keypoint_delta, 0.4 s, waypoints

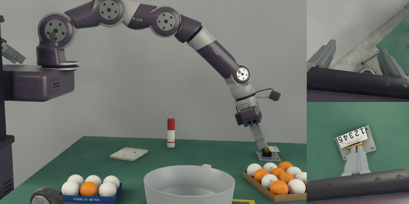R 331 324 1223, 34 93 -11, -31 0 -95, 2. L -509 83 1554, 69 61 38, 52 -5 -85, 94. Base. Camera 365, 0 16 99, 100 0 0

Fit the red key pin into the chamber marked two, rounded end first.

R498500501502501505499501496 L500500500500500500500500500 B500500500
